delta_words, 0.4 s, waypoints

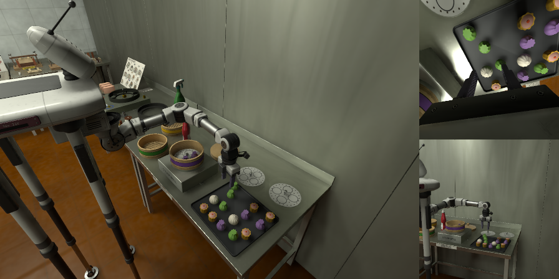R 82 731 740, -1 100 0, 51 1 -86, 53. Base. Camera 872, 0 56 83, 100 1 0

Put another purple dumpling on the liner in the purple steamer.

R right 81 down 79 near 103 tipaway 0 B500500500
